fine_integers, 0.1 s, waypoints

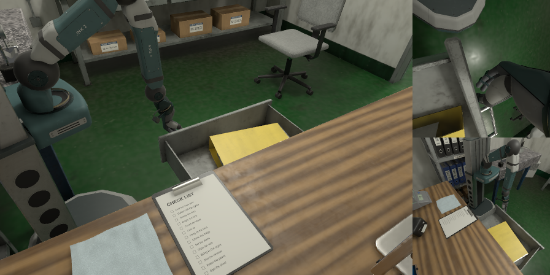R 454 -170 68, 41 -67 -62, 3 69 -72, 13, tips 10 36 122, 21 65 125, 4 64 125. Camera -124 -858 826, 55 53 -65, 71 -71 2
45414,-17010,6801,-1944,25121,-10814,1291,1029,3648,12225,2104,6453,12545,428,6425,12487

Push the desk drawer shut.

44016,-21836,7030,19,25187,-11332,2688,2387,2203,12520,2101,6427,12479,431,6445,12495
